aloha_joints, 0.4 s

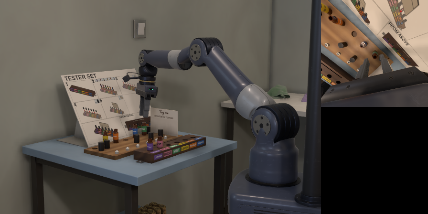R joints 33 62 30 6 87 -75, 617 -332 903, 8 7 -99, 67 -74 0, 34. Torso joints 410. Base. Camera -87 1387 1240, 34 -93 -16, -94 -34 0
[0.573, 1.074, 0.524, 0.102, 1.514, -1.311, 0.31, 0.410, 0.000, 0.000, 0.000]

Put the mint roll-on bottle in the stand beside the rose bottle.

[0.571, 1.099, 0.582, 0.103, 1.431, -1.317, 0.31, 0.410, 0.000, 0.000, -0.001]
